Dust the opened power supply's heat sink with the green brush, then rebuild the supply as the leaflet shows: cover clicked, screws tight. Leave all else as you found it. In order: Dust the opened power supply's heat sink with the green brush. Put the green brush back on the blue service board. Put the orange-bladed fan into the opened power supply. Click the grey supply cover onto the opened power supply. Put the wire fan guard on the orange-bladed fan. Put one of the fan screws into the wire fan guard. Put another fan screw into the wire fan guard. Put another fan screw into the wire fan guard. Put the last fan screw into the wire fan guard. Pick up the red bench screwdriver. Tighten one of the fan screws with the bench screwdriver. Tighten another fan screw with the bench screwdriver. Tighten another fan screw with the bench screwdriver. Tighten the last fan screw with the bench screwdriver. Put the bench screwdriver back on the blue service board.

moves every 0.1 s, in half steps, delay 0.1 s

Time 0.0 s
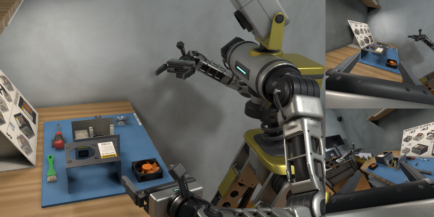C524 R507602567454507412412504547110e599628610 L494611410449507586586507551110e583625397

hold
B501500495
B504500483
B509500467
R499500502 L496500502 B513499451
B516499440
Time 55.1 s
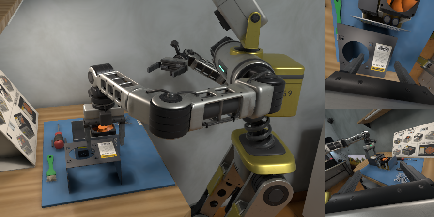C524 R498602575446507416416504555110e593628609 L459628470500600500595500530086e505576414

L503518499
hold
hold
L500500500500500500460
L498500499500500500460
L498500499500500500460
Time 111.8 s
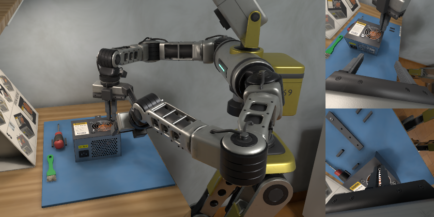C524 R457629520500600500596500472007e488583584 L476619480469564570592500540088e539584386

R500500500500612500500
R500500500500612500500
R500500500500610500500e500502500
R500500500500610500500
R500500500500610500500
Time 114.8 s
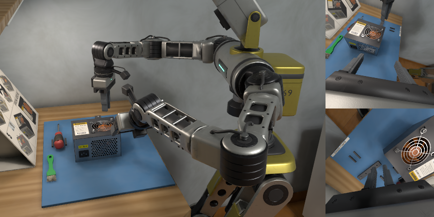C524 R449626535500600500486500401018e490583593 L476619480469564570592500540088e539585386

R483518536500392500500
R483518536500394500500
R483520536500394500500
R483520536500394500500
R483518536501394498500e508498514
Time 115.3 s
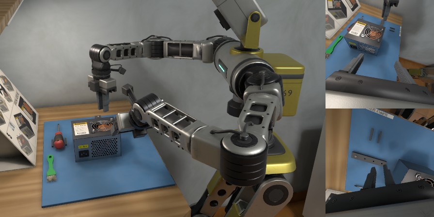C524 R445631545500600500574500433021e493583599 L476619480469564570592500540088e539585386

R485518537501394498500e508496514
R483518536500392500500e510502515
R484520535500392500500e506502510
R485518533500394500500
R486514531500394500500
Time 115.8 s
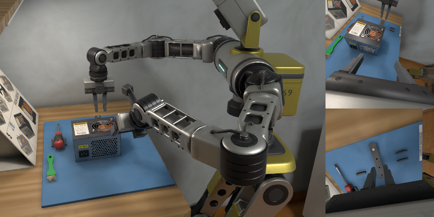C524 R440637555500600500594500534021e495584602 L476619480469564570592500540088e539585386

R487516530500394500503
R488514528500394500500
R489512526500394500500
R490510520500392500500e499496502
R493508517498396499500e501494503
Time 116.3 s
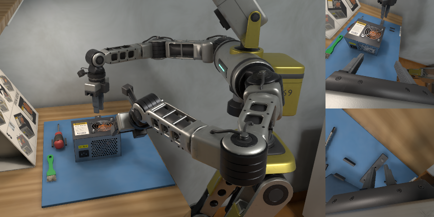C524 R437640562500600501534500594024e496585604 L476619480469564570592500540088e539584386

R494506515498416499500
R494508515500438500500
R495506509500466500500
hold
hold
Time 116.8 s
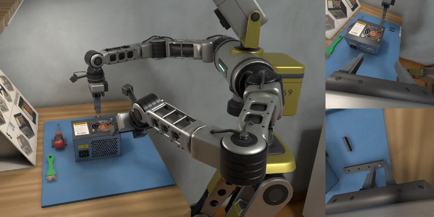C524 R435642566500600500467500594024e496585604 L476619480469564570592500540088e539584386

hold
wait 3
R500514500
R502528501
R502532501
R500524500
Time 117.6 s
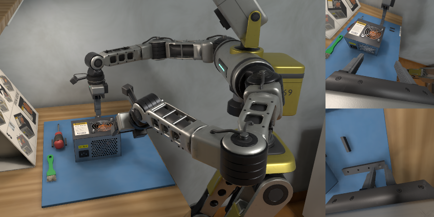C524 R435645566500600500467500594024e496586604 L476619480469564570592500540088e539584386

R501512498
hold
hold
hold
R500500500500500500476
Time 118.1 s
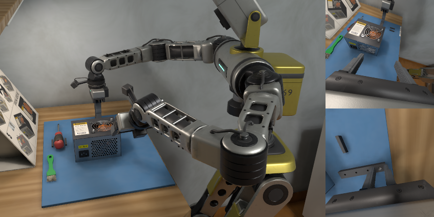C524 R435648566500600500467500594024e496587604 L476619480469564570592500540088e539584386

hold
hold
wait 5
R500488500
R499472497
R500452477500496500500
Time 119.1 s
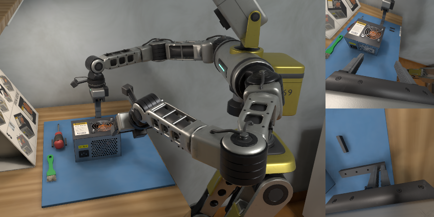C524 R435647566500600500467500594007e496587604 L476619480469564570592500540088e539584386

R502440450500490500500
R505438424502486501500e478470466
R506444408500484500500e471472450
R506452399500482500500e470474440
R507458397500482500500
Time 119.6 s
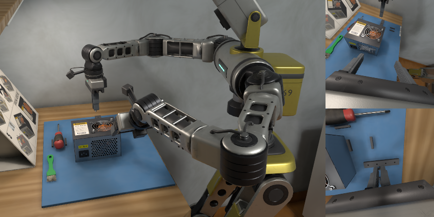C524 R437632548500600500457500590007e492581597 L476619480469564570592500540088e539584386

R508460396500482500500
R507464395498482499500
R505476401500482500500
R506492411500482500500
R506510439500486500500
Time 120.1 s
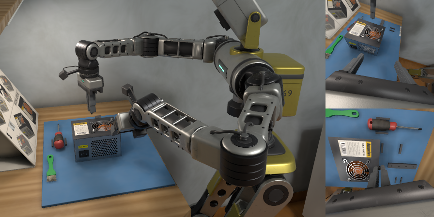C524 R439623521500600501442500582007e486576577 L476619480469564570592500540088e539585386

R503520464500490500500
R501516487
hold
hold
hold
hold
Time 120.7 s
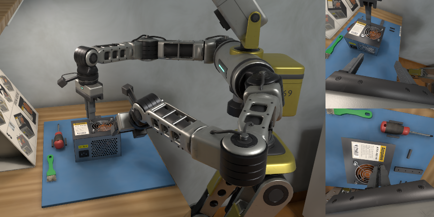C524 R440626514500600501437500578007e485577570 L476619480469564570592500540088e539585386

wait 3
R498504499497500501500
R498506499
R500508500
R502508501
R500508500
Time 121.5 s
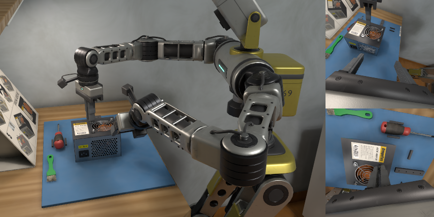C524 R440627514500600499437500578007e485578570 L476619480469564570592500540088e539585386

R499506502
R500504500
R500506500
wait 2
R500504500
R500500500503500499500
hold
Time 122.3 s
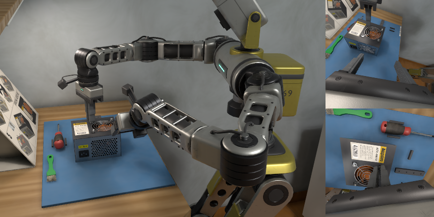C524 R440628514500600500437500578007e485579570 L476619480469564570592500540088e539585386

hold
R502502501
R502504501
R500506500
hold
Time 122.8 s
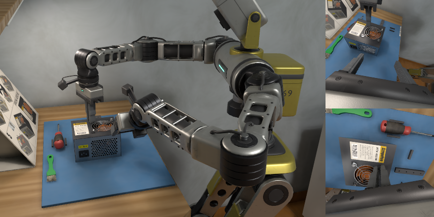C524 R440629514500600500437500578007e485579570 L476619480469564570592500540088e539585386

hold
R500500500500544500500e501492503
R500500500500590500500
R500500500500610500500
R500500500502610501500
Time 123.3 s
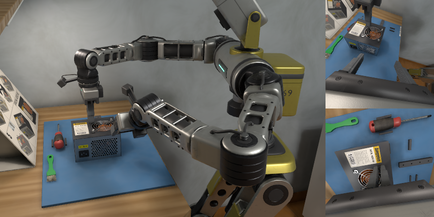C524 R440629514500600500475500597007e485578570 L476619480469564570592500540088e539585386

R500500500502610501500
R500502500502610501500e502502501
R499502502502610501500
R499500502502612501500
R499500502502612501500e500498500
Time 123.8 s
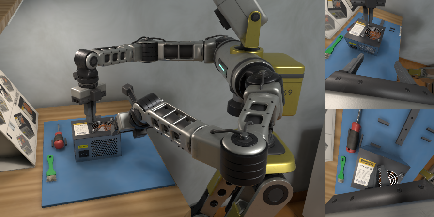C524 R440629514500600500569500572007e485579570 L476619480469564570592500540088e539584386

R499500502502610501500
R501500503502610501500
R501500503502612501500
R501502503499612502500
R499502502500610500500e502500504
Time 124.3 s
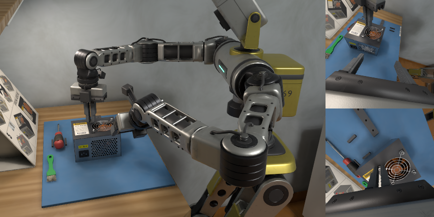C524 R440629514500600500598500478007e485580570 L476619480469564570592500540088e539585386

R501502503502610501500
R502502501502612501500
R502502501502612501500
R502502501500610500500e500502500
R502502501500610500500
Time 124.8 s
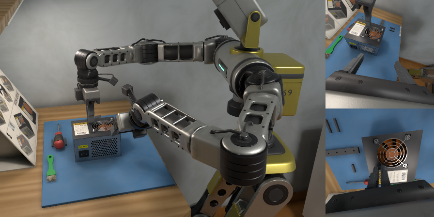C524 R439629514500600500542501409007e485581570 L476619480469564570592500540088e539584386

R502500501500610500500
R502500501500610500500
R502502501500610500500e500504500
R501502498500612500500
R501502498500612500500
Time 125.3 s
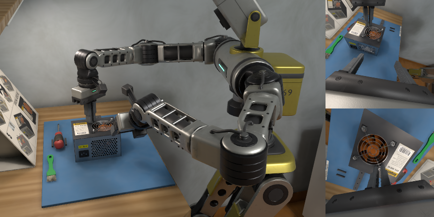C524 R439629514500600500445500417007e485582570 L476619480469564570592500540088e539584386

R501500498502610501500e501502498
R500500500502610501500
R500500500500610500500
R500502500499604502510
R500500500499566502500
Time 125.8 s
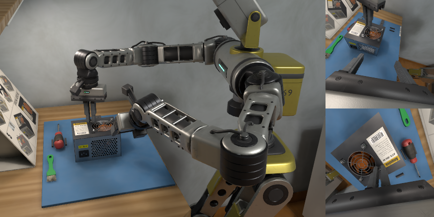C524 R440629514501600501400501504007e485583569 L476619480469564570592500540088e539584386

R500500500500524500500
R500500500500504500500
Re499492502
hold
hold
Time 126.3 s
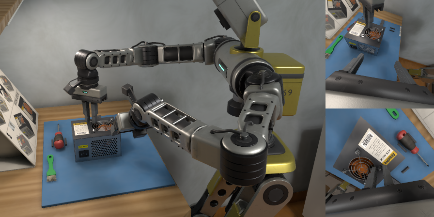C524 R440629514500600500406500533017e485584569 L476619480469564570592500540088e539584386

hold
R500486500
R500474500497500501506
R499478495488498505500
R498490492477496507511
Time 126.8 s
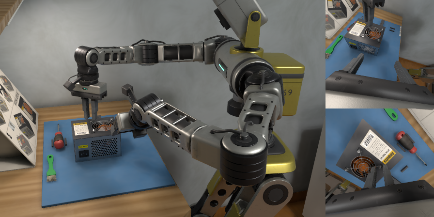C524 R440626514499600498406500533023e485582570 L476619480469564570592500540088e539584386

R499494490470496508500
R499492490464494509507
R500494488463494511500
R500492488463494511507
R498492487462494510500
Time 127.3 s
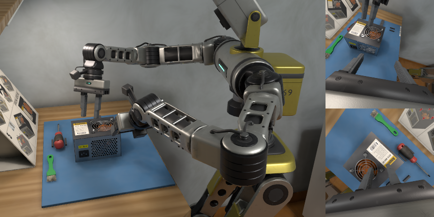C524 R439624511492595469404501528044e488588582 L476619480469564570592500540088e539584386

R498490487462496510507
R500490488463496511500
R502490489463494511505
R500490488464494509500e523530532
R499490490469494509503
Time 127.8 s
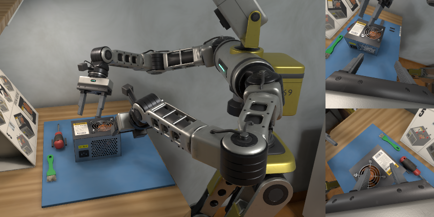C524 R439621508486577438403501523056e493598593 L476619480469564570592500540088e539584386

R500492493475496506500
R500494496481498505500
hold
hold
hold
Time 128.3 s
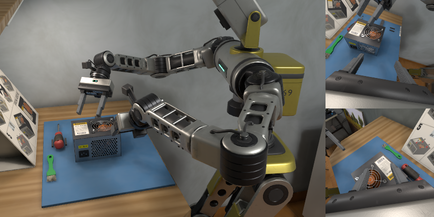C524 R439619507484565425402500520059e497603597 L476619480469564570592500540088e539584386

B500500501
B500500509
B500500524
R501500498 B500500541
R502500497 L500500496 B500500555
B500500564
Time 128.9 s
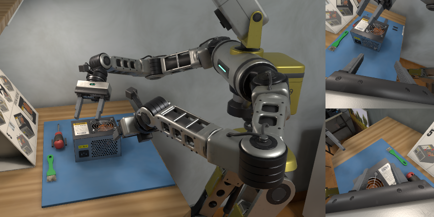C524 R440619498489565425401500514059e492603591 L478619474465564568589500546088e548584384

R499500497 L501500498 B500500568
B500500567
B500500561
B500500550
B500500536
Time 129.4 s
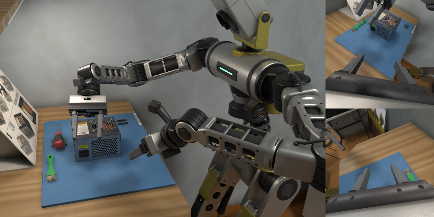C524 R448619462509565424401500488059e475603568 L491619449448564557574500567088e579584381

R501500503 L499500502 B500500519
R500500504
L498500503
hold
hold
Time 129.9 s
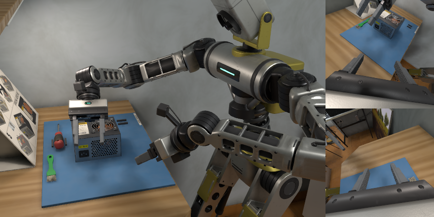C524 R451619457513565425401500483059e471603562 L494619445446564554571500571088e588584382

R498500503
R485500526504498500500
R469502552511498502496
R455502571514496504500
R447504585514496504495
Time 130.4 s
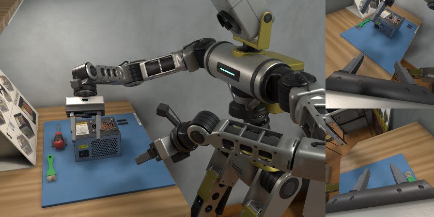C524 R446619464513569428402500482055e471602564 L494619445446564554571500571088e588584382

R444502590516496505500
R443502592517496503497
R443502592517494503500
R443504592517494503497
R444504590519496504500
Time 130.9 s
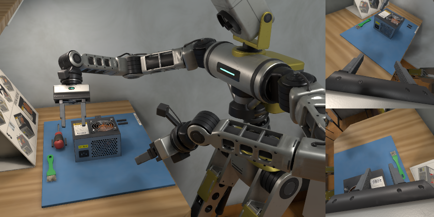C524 R431620488514579440403499477046e471597572 L494619445446564554571500571088e588584382

R443504592519496504500e496468511
R443504592517496503500
R443508592517496503496
R447522589516496505500
R451538583516496505500
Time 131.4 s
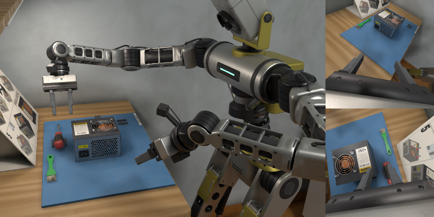C524 R415622513513587453404500473042e469589574 L494619445446564554571500571088e588585382

R457552568514496504500
R468562551511496502500
R478554533508498502500
R486540524
R493522512
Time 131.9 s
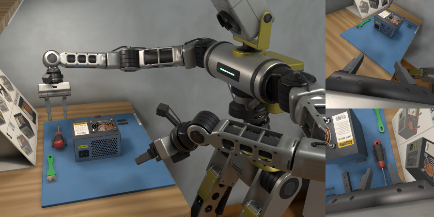C524 R406635527512592462404500470042e468589570 L494619445446564554571500571088e588585382

R498508503502500501500
hold
hold
hold
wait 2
R500518493
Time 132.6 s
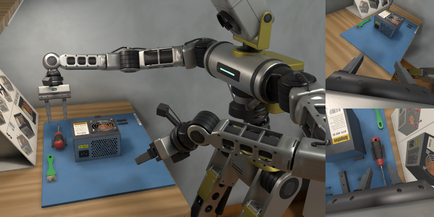C524 R406637528512592463404500470042e468590569 L494619445446564554571500571088e588585382

R501536487
R503548483
R503548483
R504542486
R503532488
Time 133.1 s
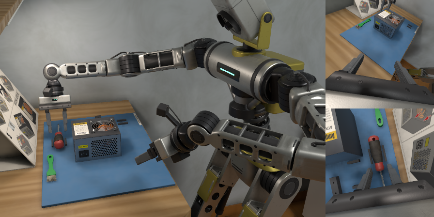C524 R406647525512592463404500470042e469593567 L494619445446564554571500571088e588585382

R500516493
hold
R500500500
R500500500500500500460
R500500500500500500460
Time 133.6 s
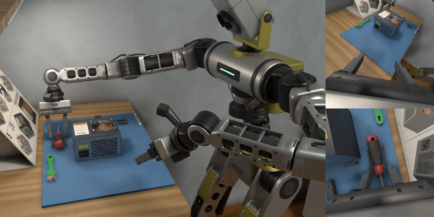C524 R406650523512592463404500470042e469595565 L494619445446564554571500571088e588585382

R500500500500500500469
hold
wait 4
R502478501
R503456499498498499500
R508434486493496500500e497476521
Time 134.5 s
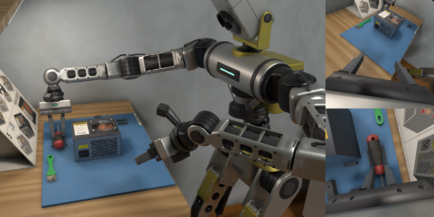C524 R406649524512592463404500470026e469595566 L494619445446564554571500571088e588585382

R516422472487492502500
R526414460483486501500
R533410448477484503500
R543416435473484503500
R551426426467484501500
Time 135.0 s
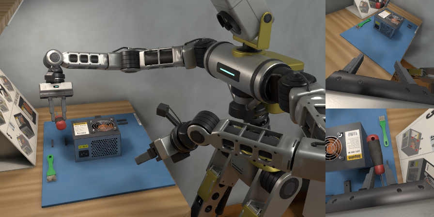C524 R412628515514587453408494462026e469590572 L494619445446564554571500571088e588585382

R555438419462484501500
R558444414461486503500e507520511
R559446412460486504500
R558444414460486504500
R558444414460488504500
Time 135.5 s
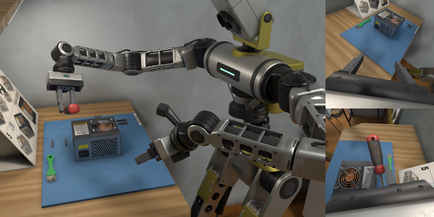C524 R427611494520568429414478454026e471595575 L494619445446564554571500571088e588584382

R558446414459490506500
R554448420461492507500
R547452428464492509500
R538462444473494507500
R529474459481496505500 L497496501501498498496
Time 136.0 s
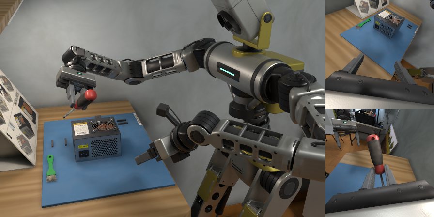C524 R442597472524541412420457458026e472603571 L494619445446564554571500571088e588585382

R514486480489498503500 L485476505506490494500
R504496493 L468452511512480488494
L453432516518470481500
L447420519523464477493
L444416520525462478500
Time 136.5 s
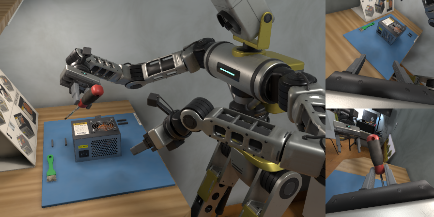C524 R446593467525533409422451461026e473605568 L488610447444564552560488579077e581582382

L442414519527460479494
L442414519528460477500e432454520
L442414519528460477494
L447420519528460480500
L453430516527462481500
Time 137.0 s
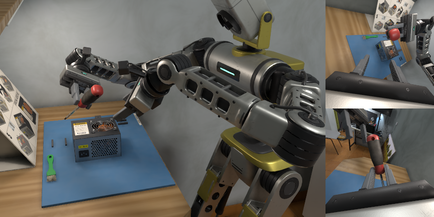C524 R446593467525533409422452461026e473605568 L473587452440565547523458588058e562572386

L462444513524470484500
L473458510516478489500
L485478505509488493500
L495494501504496498497
hold
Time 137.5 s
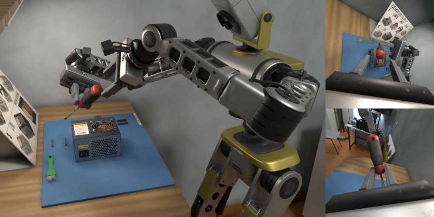C524 R446593467525533409422452461026e473605568 L464574456437565543496442581058e552564392

hold
L503500499499500502500
hold
L500500500
hold
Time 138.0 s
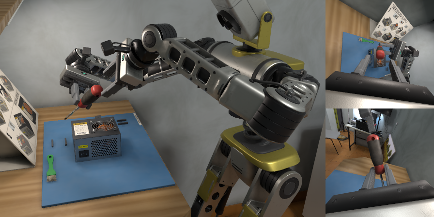C524 R446593467525533409422452461026e473605568 L464574455437564543496441581055e553564391

hold
hold
L488514509
L473528519
L460540528501502498500
L454546531
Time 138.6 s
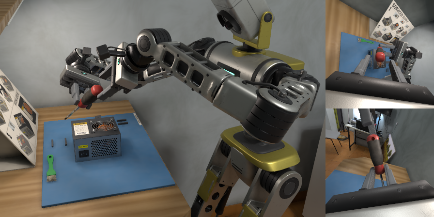C524 R446593467525533409422452461026e473605568 L461577457437564544496441581055e550565393

L456546532
L462540529
L471530522
L479522516
L489512507
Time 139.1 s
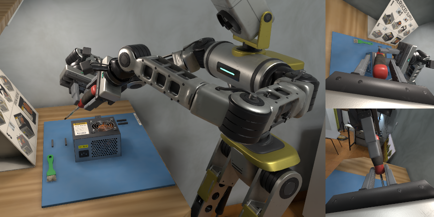C524 R446593467525533409422452461026e473605568 L450588465438565544496441581055e541569399

hold
hold
L500498500500500500460
L500500500500500500460
L500500500500500500460
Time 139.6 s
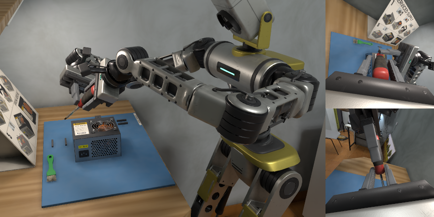C524 R446593467525533409422452461026e473605568 L449589466438564544496441581032e540570400

L502500501500500500490
L502500501500500500490
R500498500 L500500500500500500490
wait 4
R500500500500500500526
hold
hold
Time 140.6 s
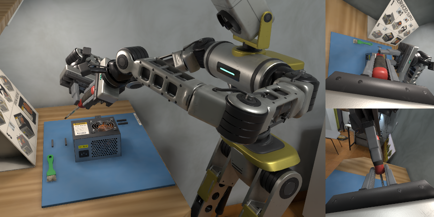C524 R446593467525533409422452461028e473605568 L449589466438564544496441581029e540570400

hold
R497496512
R491488534
R486480555
R483476564
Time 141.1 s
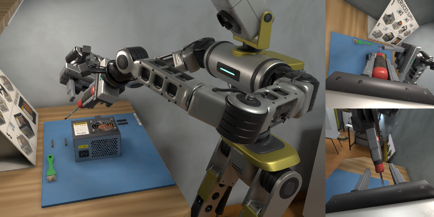C524 R445592470525533409422452461052e473604570 L449589466438565544496441581029e540570400

R485480561e504484537
R488484548e503486530
R492488530e501490517
hold
hold
